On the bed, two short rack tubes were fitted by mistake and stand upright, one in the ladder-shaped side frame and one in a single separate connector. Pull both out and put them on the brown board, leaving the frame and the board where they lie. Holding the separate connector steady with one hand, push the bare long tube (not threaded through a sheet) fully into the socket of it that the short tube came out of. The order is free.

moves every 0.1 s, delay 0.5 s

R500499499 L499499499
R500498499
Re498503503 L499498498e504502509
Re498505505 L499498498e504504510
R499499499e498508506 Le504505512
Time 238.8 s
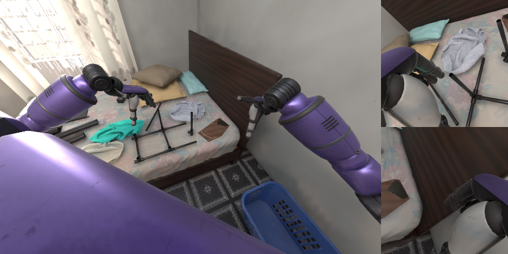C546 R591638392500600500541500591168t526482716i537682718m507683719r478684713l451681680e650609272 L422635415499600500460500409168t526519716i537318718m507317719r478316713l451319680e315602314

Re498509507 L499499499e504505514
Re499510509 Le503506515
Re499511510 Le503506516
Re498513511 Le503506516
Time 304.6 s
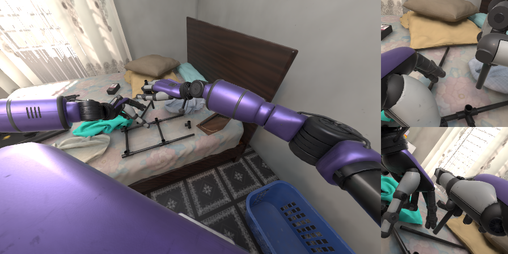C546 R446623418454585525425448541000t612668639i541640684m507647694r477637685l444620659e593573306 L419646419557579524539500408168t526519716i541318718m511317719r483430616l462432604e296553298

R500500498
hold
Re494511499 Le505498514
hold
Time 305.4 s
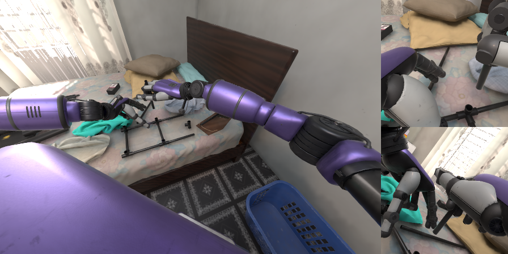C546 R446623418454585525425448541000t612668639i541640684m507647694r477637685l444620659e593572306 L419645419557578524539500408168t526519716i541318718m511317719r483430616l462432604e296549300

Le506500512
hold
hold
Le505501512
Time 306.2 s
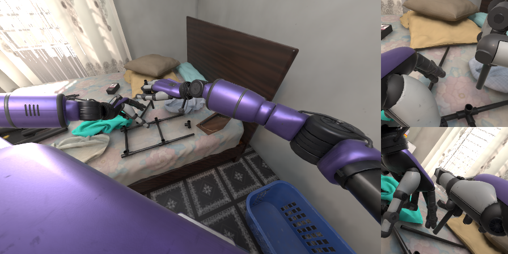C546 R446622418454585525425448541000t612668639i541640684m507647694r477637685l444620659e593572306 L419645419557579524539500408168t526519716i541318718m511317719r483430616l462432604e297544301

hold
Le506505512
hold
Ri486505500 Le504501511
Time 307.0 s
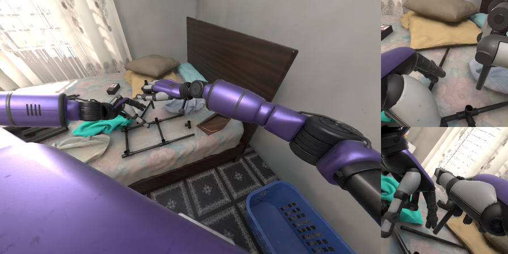C546 R446623418454585525425448542000t612668639i541640684m507647694r477637685l444620659e593572306 L418646419557579524539500408168t526519716i541318718m511317719r483430616l462432604e298541303

hold
Le504505510
hold
Le505506511
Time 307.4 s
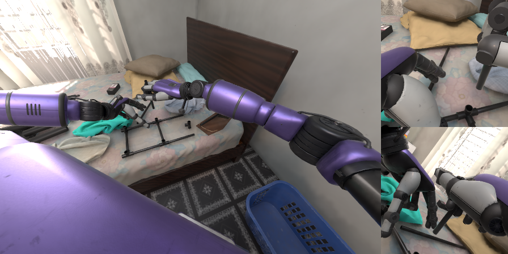C546 R446623418454585525425448541000t612668639i541640684m507647694r477637685l444620659e593573306 L419646419557579524538500408168t526519716i541318718m511317719r483430616l462432604e299539304

hold
Le504506510
hold
Le504506510
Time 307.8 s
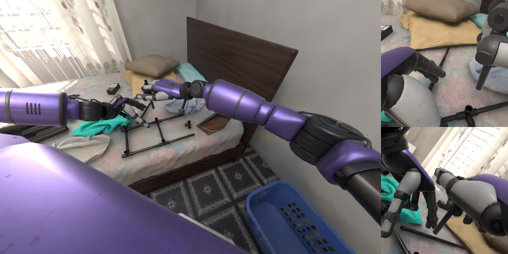C546 R446623418454585525425448542000t612668639i541640684m507647694r477637685l444620659e593572306 L418645419557579524539500408168t526519716i541318718m511317719r483430616l462432604e299536305

hold
Ri486506500m513490498 Le504505510
hold
Le504506510
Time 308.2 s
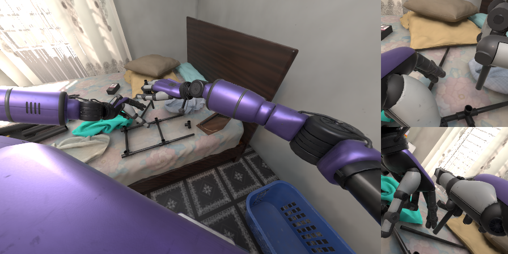C546 R446623418454585525425448541000t612668639i541640684m507647694r477637685l444620659e593572306 L419645419557579524539500408168t526519716i541318718m511317719r483430616l462432604e300533306

Le504505510
Le504504510
Le503505509
Le504505510
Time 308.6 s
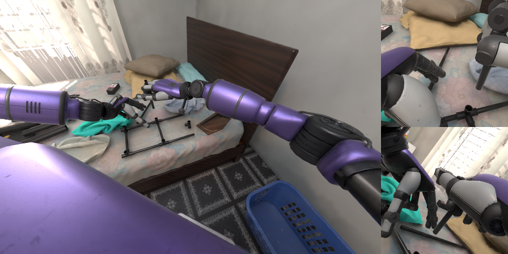C546 R446623418454585525425448541000t612668639i541641684m507647694r477637685l444620659e593572306 L419645419557579524539500408168t526519716i541318718m511317719r483430616l462432604e301530308

Le504504510
Ri487505500 Le504503510
Le504503510
L498499498e505502510
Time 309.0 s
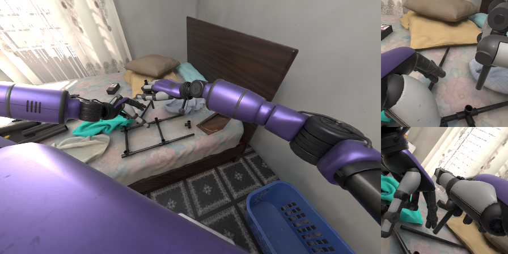C546 R446623418454585525425448541000t612668639i541641684m507648694r477637685l444620659e593572306 L419645419557579524539500408168t526519716i541318718m511317719r483430616l462432604e303526310

R503498498500501500500 L501498499500501499500t500487502i500506501m500506500e505504510
R513498498500503499500 L506496501500503496500t500481502i500512501m500512500
R524495498499506499500e520484499 L511493503500506493500i500512500m500512500
R531494497498507498500m512490497 L515492504500508492500t500489500i500510500m500512500
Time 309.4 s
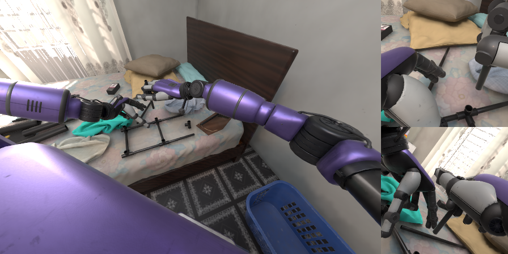C546 R446623418454585525425448541000t612668639i541641684m507647694r477637685l444620659e593572306 L419645419557579524539500408168t526519716i541318718m511317719r483430616l462432604e305522312

R535495497498507497500 L517491505500508491500t500489500i500511500m500512500e498522506
R535497496497507496500e523486495 L517491504500507490500t500488500i500512500m500512500e498525505
R533496496497508496500e523507494 L516491503501506490500t500488500i500511500m500512500e496530504
R533498497497509495500e522519493 L516491504501506490500t500490500i500511500m500512500
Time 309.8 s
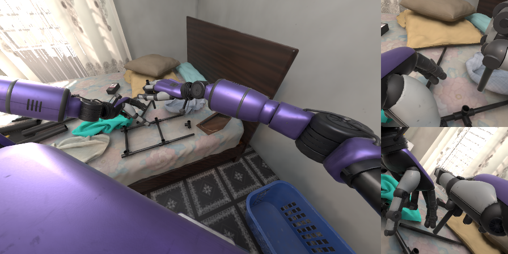C546 R451622418456586527428448546000t612668639i541641684m507647694r477637685l444620659e599565306 L422644420562575521534498406146t527501718i541330720m511328719r483430616l462432604e306521312

R538498498496510496500e525517491 L519491505501508489500t500491500i500511500m500512500
R544498497497510496500e526511490 L521490505500509487500t500491500i500511500m500512500
R532500495497507497500e517504493 L515492502500506490500t500491500i501511500m500512500
R513501496 L505495499501502495500t500491500i501512500m500512500
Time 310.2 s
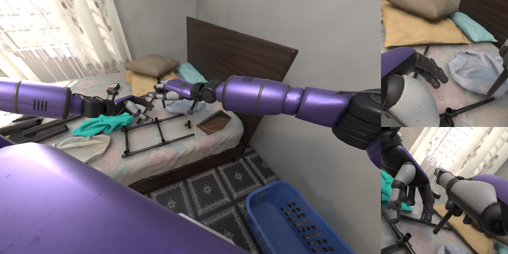C546 R467621418461587530432451554000t612668639i541641684m507647694r477637685l444620659e612552304 L431640422574566511521493403117t527487718i541344720m511343719r483430616l462432604e304527312

R501502495 L499496497t500491500i500512500m500512500
R501501498499500498500 L498497496501499499500t500491500i500513500m500512500
R503501498 L499497495t500491500i500513500m500512500
R502500498 L498498495501500499500t500491500i500513500m500512500
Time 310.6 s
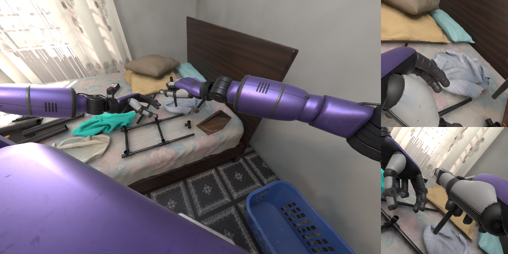C546 R485620419469589533441454566000t612668639i541641684m507647694r477637685l444620659e625559299 L441637424585553499506489401090t527475718i541359720m511359719r483430616l462432604e303540314

R502499498500501499500 L497497494t500490500i500512500m500512500
R503499498i487505499 L496497494500500498500t500489500i500506500m500505500
R503499497 L496496494t500499499
R503499498 L496497494500501499500t500493498i499505499m500505499r500500497l501500498
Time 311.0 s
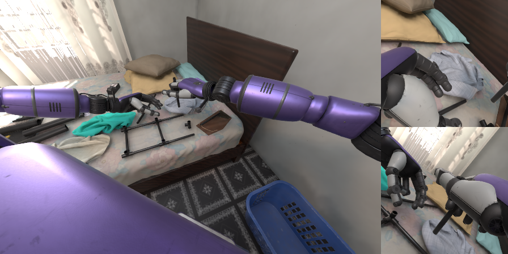C546 R486621418470590532440456567000t612668639i541641684m507647694r477637685l444620659e625558299 L442636425585552498505489401062t527464718i542376720m511375719r483430616l462432604e303543314

R503500498499501500500 L497497494t499496500i500501500m500503500r500501500l501500500
R503499498 L497497494500501499500t500492499i499504499m500503499r500500498l501500499
R502499498 L497496494500501498500t500502501i500498500m500499500r500500501l500500501
R502499498500501499500i487506500m512490498 L497495495t500500501i500499500
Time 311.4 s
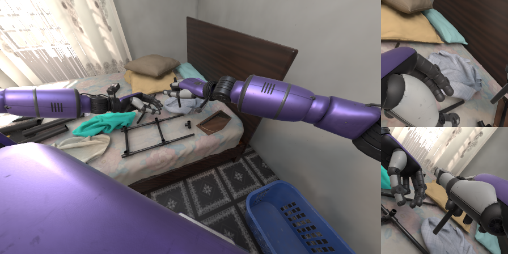C546 R488620418471590532441457568000t612668639i541640683m507647694r477637685l444620659e626558299 L443636426586550498504489401041t527453718i542386720m511385719r483430616l462432604e303545315

R503499498 L496495495501501499500t500501501
R503500498 L496495494501501498500
R503500499 L495510487502498496500
R502500498500501500500 L492510488
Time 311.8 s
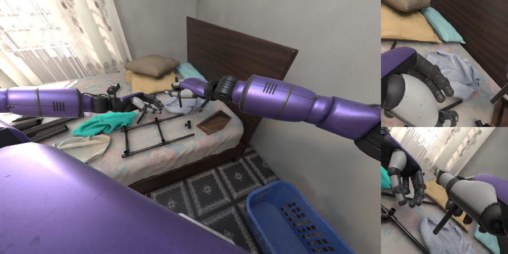C546 R489620418471590532441457569000t612668639i541640683m507647694r477637685l444620659e627558298 L445636426587549495501488401033t527448717i541389719m511389719r483430614l463432603e304546316

R502499498 L490502491500498498500
R503498498 L496475501502500498500
R503498498499501500500 L499475500e503488507
R502500498e496497501 L497487496e504485510
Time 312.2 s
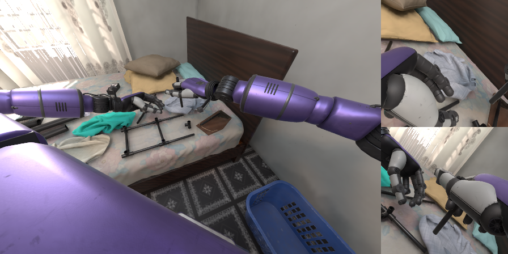C546 R491620418472590532442457569000t612668639i541640683m507647694r477637685l444620659e628559298 L446637426588546495499490401035t527449718i541388719m511388719r483430615l462432604e303552315

R503502498 L496498493499501500500e504493507
R503498499500500499500i486506501 L495496494
R503499497500501499500 L497494495
R503497499 L498490496500501498500
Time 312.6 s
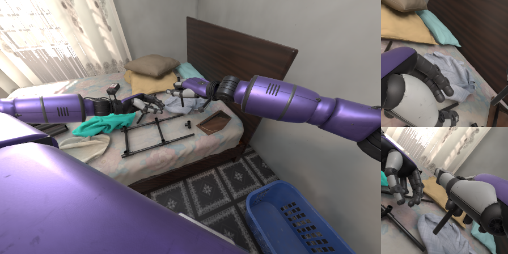C546 R492619418472590533443457570000t612668639i541640683m507647694r477637685l444620659e629559297 L447633428590544497500492400035t527449718i541388719m511388719r483430615l462432604e303554314

R504498498500501499500e497501500 L503493497500503497500e509495515
R509500499499502499500e500500498 L510494501499505494500
R511499497499503499500i486505499e502501498 L517493504499508491500
R511499498e503502498 L528494508499511487500
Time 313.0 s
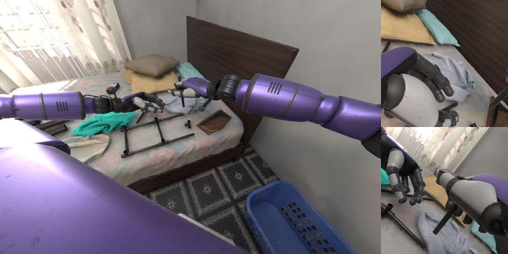C546 R494619417473591533444458571000t612668639i541641684m507647694r477637685l444620659e630558297 L447634427590543495499491400035t527449718i541388719m511388719r483430615l462432604e303553315

Re500502500 L537494512499514482500e545494567
R500501499499500500500 L546488516499516478500e557492579
R498499498 L550486518500516477500e569491586
L545487517500514480500e572495579
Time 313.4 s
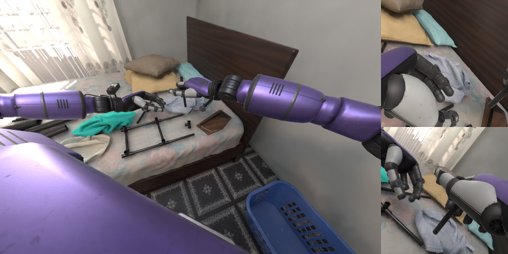C546 R498619418475591533446459573000t612668639i541641684m507647694r477637685l444620659e632559296 L449632428591541492496491400035t527449718i541388719m511388719r483430615l462432604e305552317

Ri487505499 L535489513500510484500e569497565
L527492510499507489500e558500548
L519491507499504493500e544502533
L512495503499502497500e530503521
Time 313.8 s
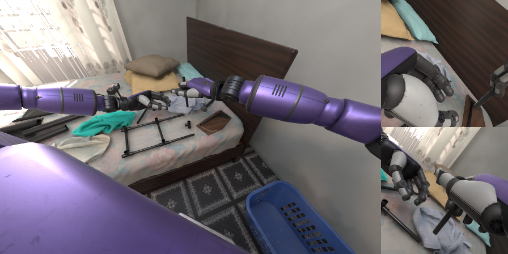C546 R499620418475591533447459574000t612668639i541641684m507647694r477637685l444620659e633559295 L463629431594520473474493404035t527449718i541388719m511388719r483430615l462432604e320549339

L505498501499500499500e518504512
hold
hold
hold
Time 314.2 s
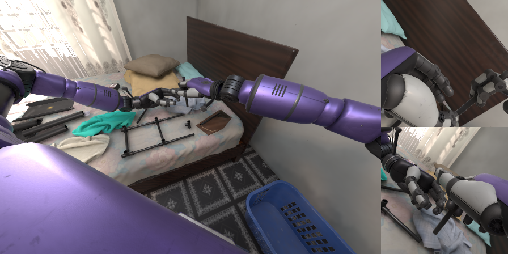C546 R499619418476591533446459574000t612668639i541641684m507647694r477637685l444620659e632559296 L475623434591501459459501409035t527449718i541388719m511388719r483430615l462432604e342547359

L506499495499499499500e516500510
Rm513491498 L513499492e522498514
L519499490498500498500e528497517
L518499490498501498500e529497517
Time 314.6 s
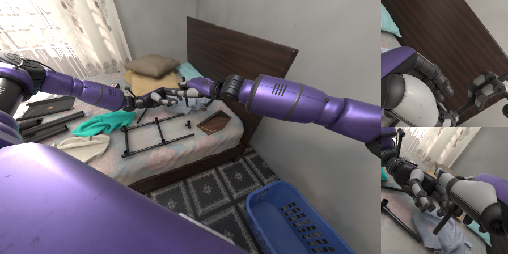C546 R499620418476591532446460574000t612668639i541641684m507647694r477637685l444620659e632558296 L476623435591500459459500409035t527449718i541388719m511388719r483430615l462432604e344547360

Ri487504500 L518500490498501498500e530499517
L517500490498501499500e531498517
L517499491498501499500
L514499492498500499500
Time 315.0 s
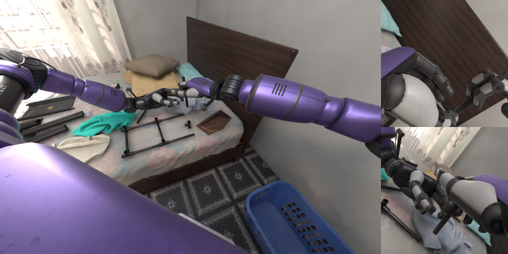C546 R499620418476591532446460574000t612668639i541641684m507647694r477637685l444620659e632558296 L481623433592497460460499408035t527449718i541388719m511388719r483430615l462432604e348545363

L508500495499500499500
hold
Ri487504499m513491499
Lt500495500i500504500m500503500
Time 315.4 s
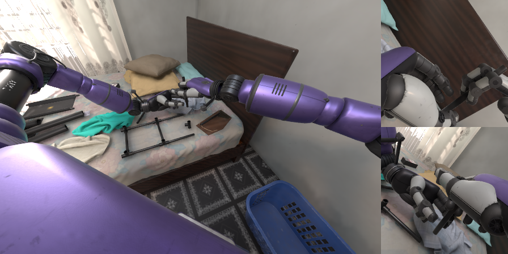C546 R499620418476591532446460574000t612668639i541641684m507647694r477637685l444620659e632558296 L488623429591494460459498409035t527449718i541388719m511388719r483430615l462432604e355542367

Lt500494500m500504500
Lt500494500i500505500m500504500
Lt500495500i500505500m500504500
Lt500495500i500505500m500504500
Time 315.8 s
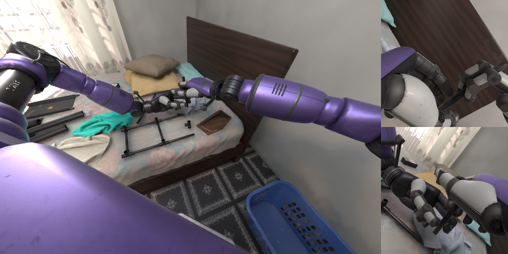C546 R499620418476591532446460574000t612668639i541641684m507647694r477637685l444620659e632558296 L491623428591492460459497409035t527449718i541388719m511388719r483430615l462432604e356543367

Lt499495500i500505500m500504500
Rm513491498 Lt499495500i500505500m500504500
Lt500495500i500505500m500504500
Lt500500499i500500499m500504501
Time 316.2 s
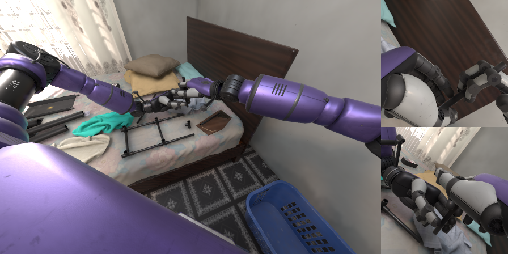C546 R499620418476591532446460574000t612668639i541641684m507647695r477637685l444620659e632558296 L491623428591492460459497409023t527442718i541394719m511392719r483430615l462432604e356542367

Lt500501499i500500499m500505500
Lt501489497i499506498m500503498r500500498l501500499
Lt502479494i498510498m500506496r500500495l501499495
Lt502472491i498513496m499509494r500500495
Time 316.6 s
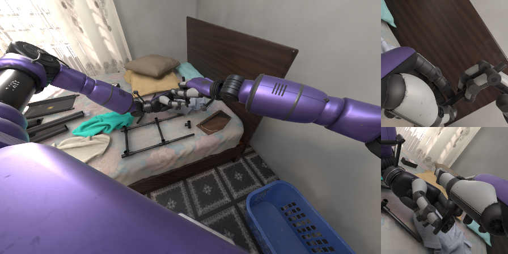C546 R499620418476591532446460574000t612668639i541640684m507647694r477637685l444620659e632558296 L491623428591492460459497409013t526438718i542399720m511398719r483430615l462432604e356542367

Lm499510495r500500495l501499496
Lt502475492r500499495l501499496
Li497513496r500499495l501499496
Lr500499495l501499496
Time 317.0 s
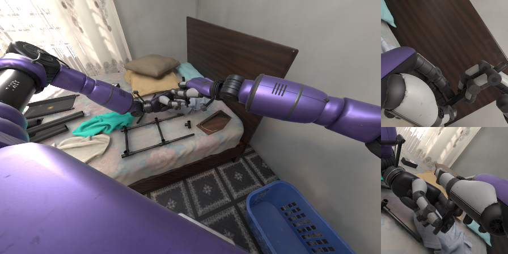C546 R499620418476591532446460574000t612668639i541641683m507647694r477637685l444620659e632558296 L491623428591493460459497409011t527436718i542399719m511399719r483430613l463431602e356542367

Ri499501501m501500500 Lr499499495l500499496
Rt501498501i501516509m501506504r500502501
Rt504494505i505547518m501535516r499519510l499506504 Lr499499496l500499496
Rt506490509i512590497m502585507r493562515l492532514
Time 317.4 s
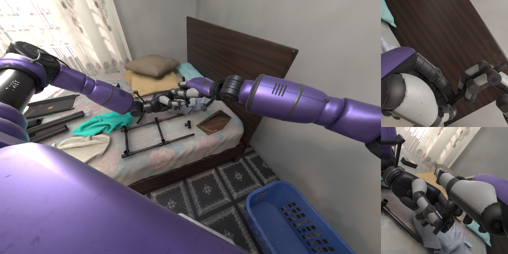C546 R499620418476591533446459574000t612668639i541641683m507647694r477637685l444620659e632559296 L491623428591492460459497409010t526435718i542400719m511399719r483429606l463430596e356542367

Rt507489508i514586477m503597488r487597494l482563510 L500499498r500498497l500498497
Rt505492506i510553472m504580463r486587474l474579484
Rt502495504i504520482m503536473r491549470l480553477 Li498514495r500497499
Ri501512486m503516483r497518483l490525479
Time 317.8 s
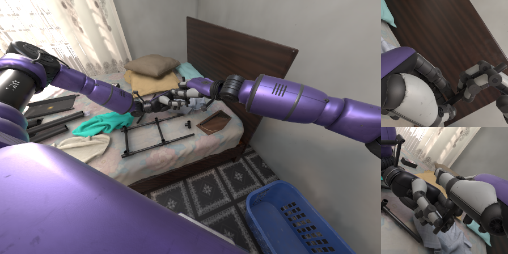C546 R499620418476591533446459574000t614665641i544661697m506660703r476643689l444621661e632559296 L491623428591492460459497409010t526435718i541399720m511399719r482429601l462428592e356542367

Rt500499501i501511485m502511486r499509489l496510488 Lr500498500
Ri500509488m502510486 Lr501499500
R500496497i499504494m502507490 Lr500499499
R502487495 Lr500499499
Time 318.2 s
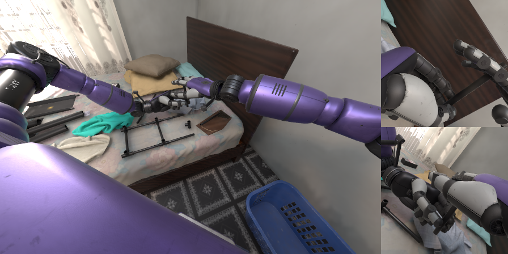C546 R499620418475591533446459574077t620654650i560748672m508768679r461750674l417707655e632559296 L491623428591492460459497409010t526435718i541400720m511399719r483427598l461426589e356542367

R505476492i498502497m502500500
R508466488i498500500m502499502e509477496
R515465485i498499502m502498503e515475492
R526476479i500496506m499496506e526483485
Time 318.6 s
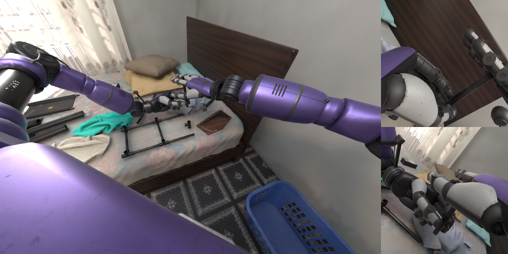C546 R499619417476591533446459574090t620653651i562759658m509780663r460758664l414717643e633559295 L491623428591492460459497409010t526435718i542400720m511399719r484425598l462426589e356542367

R537490473i500496506m498496506e534492479
R543499471e538497474
R544499471e538496471
R544499470e534492471
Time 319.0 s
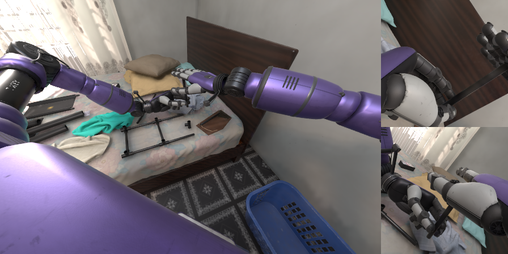C546 R503607413476591534447458574090t620653651i560760657m512779665r460759663l414717643e638551293 L491623428591492460459497409010t526435718i542400720m511399719r483424598l462426589e356543367

R544501471e534489469
R543501471e531488469
R543501470e529487468
R544499471e528486466
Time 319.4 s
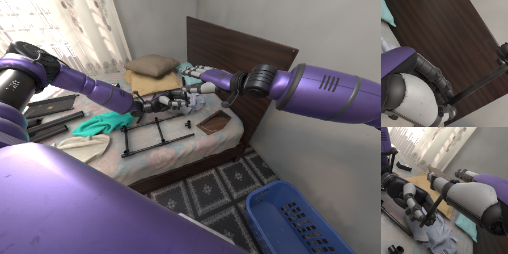C546 R520603402475590536447456573086t620653651i560756662m510775671r460759663l414717643e656550280 L491623428591492459459497409010t526435718i542400720m511399719r483424598l462426589e356542367

R544499471e526485465
R544500471e524485464 Lt504476492i497514495r499500500
R544500471e522486463
R544499471e520487463
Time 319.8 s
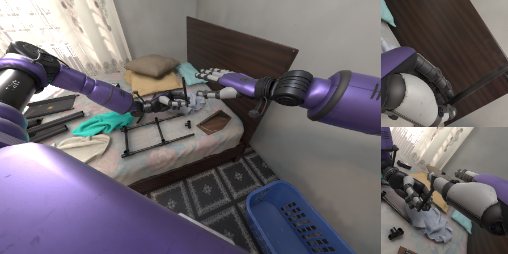C546 R539602390475590536447456573086t620653651i560756663m510775671r460759663l414717643e672548264 L491623428591492459459497409010t526435718i542400720m511399719r483424598l462426589e356542367

R544499471e519488461
R544500471e516490462
R544498472e515492461
R543499471e512495463
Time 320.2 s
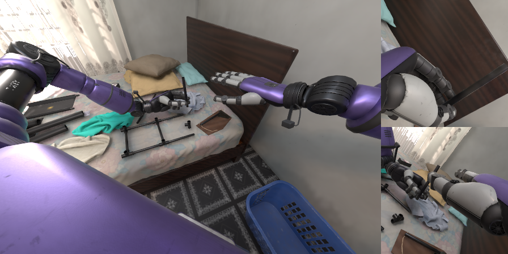C546 R559602378475590535447457573086t620653651i560756663m510775671r460759663l414717643e685545245 L491623428591492459459497409010t526435718i542400720m511399719r483425598l461426589e356543367

R544499472e511499462
R544498472e509502463
R544498472e507507465
R542499473e506508465
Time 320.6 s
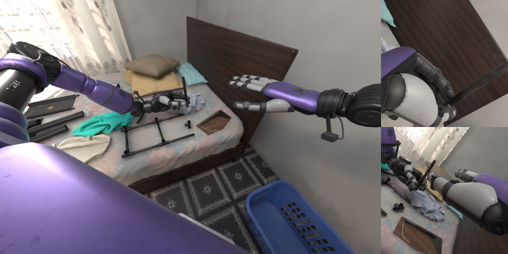C546 R578601365475590535447457573086t620653651i560756663m510775671r460759663l414717643e694542224 L491623428591492459459498409010t526435718i542400720m511399719r483425598l461426589e356543367

R538499475e503509473
R529499481e502507482
R519501488e501503493
R509501495
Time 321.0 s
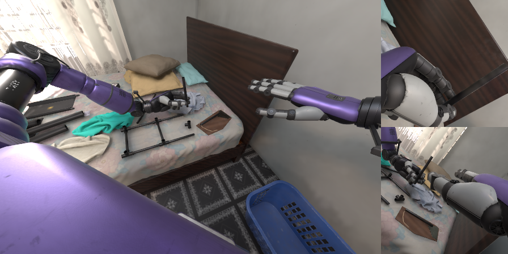C546 R597600353475590535446457573086t620653651i560756663m510775671r460759663l414717643e699543202 L491622428591492459459497409010t526435718i542400720m511399719r483425598l461426589e356542367

hold
hold
hold
hold
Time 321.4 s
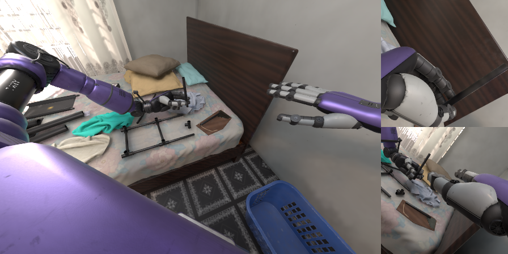C546 R610600345475590535447457573086t620653651i560756663m510775671r460759663l414717643e701546187 L491623428591493460459497409010t526435718i542400720m511399719r483425598l461426589e356542367

L492495491500499503500
L484492482499497506500
R499498498 L478488476499496508500
L478487474500497508500
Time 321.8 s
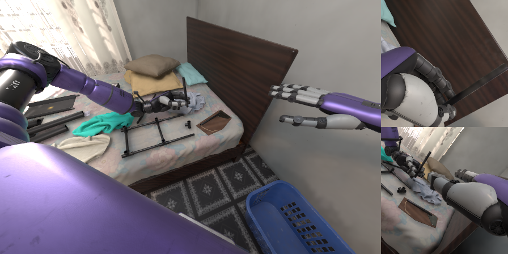C546 R611600345475591532446459574086t620653651i560756663m510775671r460759663l414717643e701545188 L491623428591492460459497409010t526435718i542400720m511399719r483425598l461426589e356543367

L478488475500498508500
L480489478500499507500e473493477
L483490481500500505500e476501479
L484491483500500505500e479504480
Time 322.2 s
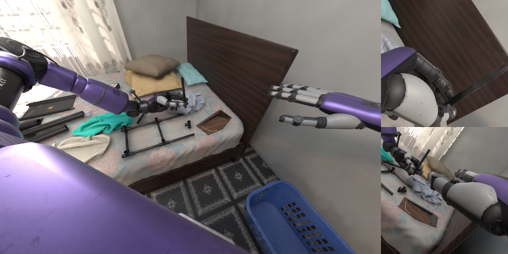C546 R611600345476591532446460574086t620653651i560756663m510775671r460759663l414717643e701545188 L486621422593499464464493407010t526435718i542400720m511399719r483425598l461426589e345536360

L484492484500500505500t504477492i497515494e479505479
L485490485501500504500e486502484
L488492489501500502500
L491496492500501501500
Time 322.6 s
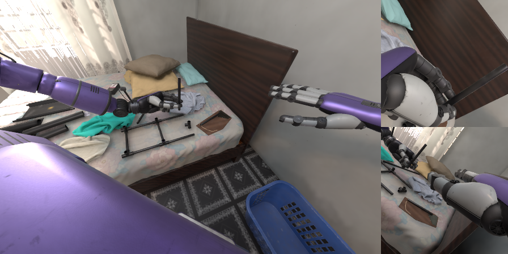C546 R611600345475591532446460574086t620653651i560756663m510775671r460759663l414717643e701545189 L478617413595509469471487405010t526435718i542400720m511399719r483425598l461426589e326533344

L492496493500501501500
L491495493500501501500
L490494493500501502500
L490495493500501502500
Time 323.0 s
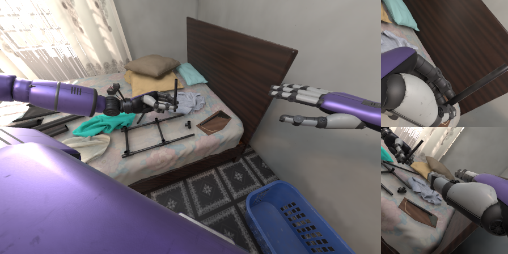C546 R611600345476592532446460574086t620653651i560756663m510775671r460759663l414717643e701545189 L473615407595516473475485404010t526436718i542401719m511399719r483425598l461426589e314537330

L490493492
L490494491500500502500
L490495491
L491493491500501502500e504489503
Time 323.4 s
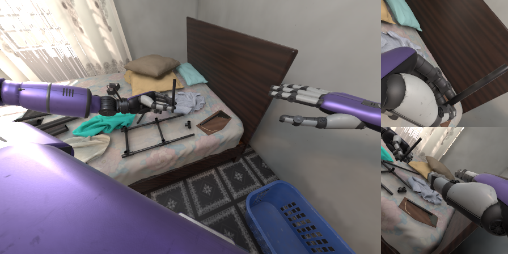C546 R611600345476591532446460574086t620653651i560756663m510775671r460759663l414717643e701545188 L470614404594518473476484404010t526436718i542401719m511399719r483425598l461426589e310538325

L490495492500501502500e503486503
L491494490500500502500e503487502
L491493489500500502500e503489501
L490496489500500503500
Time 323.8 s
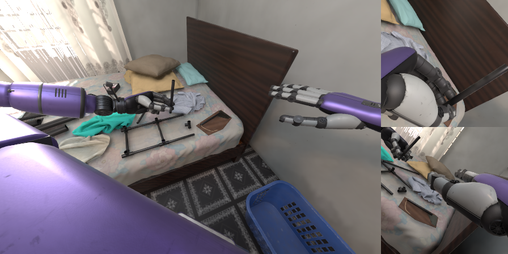C546 R611600345476591532446460574086t620653651i560756663m510775671r460759663l414717643e701545188 L468613401594521474477483404010t526436718i542401719m511399719r483425598l461426589e307537320

L491495489500500503500
L492492488500500502500
L492494487499500503500
L492497489499500503500
